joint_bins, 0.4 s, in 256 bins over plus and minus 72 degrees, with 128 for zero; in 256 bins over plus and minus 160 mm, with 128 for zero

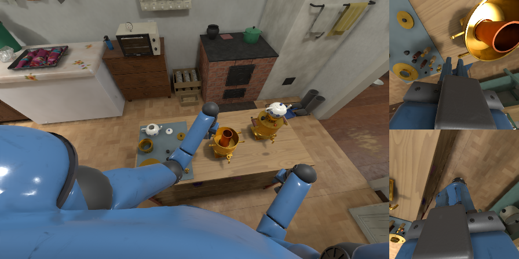R joints 26 -5 112 0 -103 6, 386 -363 170, 7 -3 -100, -52 -85 -1, 32. L joints -19 23 91 1 -112 9, 539 50 247, 2 -3 -100, -19 -98 2, 16. Torso joints 830. Base. Head 14 56. Camera 99 19 945, 55 14 -83, 25 -97 0

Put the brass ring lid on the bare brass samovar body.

128 128 128 128 128 128 86 146 109 145 134 131 111 229 128 128 128 128 128 128
